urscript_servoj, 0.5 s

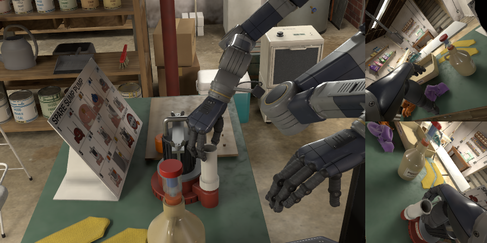R joints 17 45 -80 93 22 -70 41, 463 58 172, 0 0 -100, 87 50 0, 32, tips 7 24 124, 25 71 125, 6 70 124, -10 43 56, -22 41 51. L joints -3 51 79 120 0 -114 -80, 389 428 311, 26 8 -96, -96 1 -26, 96, tips 15 12 123, 21 -106 124, 4 -106 125, -13 -107 122, -28 -104 102. Torso joints 730. Base. Camera 670 916 789, -14 -85 -51, -98 19 -5
servoj([0.3005, 0.7940, -1.4026, 1.6303, 0.3868, -1.2243, 0.7112]) # right
rq_move(170) # right
set_thumb([0.007, 0.024, 0.124]) # right
set_index([0.025, 0.071, 0.125]) # right
set_middle([0.006, 0.070, 0.124]) # right
set_ring([-0.010, 0.043, 0.056]) # right
set_little([-0.022, 0.041, 0.051]) # right
servoj([-0.0574, 0.8931, 1.3783, 2.1009, 0.0013, -1.9945, -1.4037]) # left
rq_move(0) # left
set_thumb([0.015, 0.012, 0.123]) # left
set_index([0.021, -0.106, 0.124]) # left
set_middle([0.004, -0.106, 0.125]) # left
set_ring([-0.013, -0.107, 0.122]) # left
set_little([-0.028, -0.104, 0.102]) # left
set_torso([0.730])
set_base([0.000, 0.000, 0.0000])

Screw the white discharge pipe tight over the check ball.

servoj([0.2290, 0.7691, -1.3710, 1.6302, 0.2625, -1.3356, 0.8933]) # right
rq_move(216) # right
set_thumb([0.023, 0.047, 0.117]) # right
set_index([0.022, 0.059, 0.122]) # right
set_middle([0.006, 0.062, 0.122]) # right
set_little([-0.021, 0.041, 0.051]) # right
servoj([-0.0525, 0.8931, 1.3789, 2.0990, 0.0033, -1.9971, -1.4060]) # left
set_base([0.000, 0.000, -0.0004])
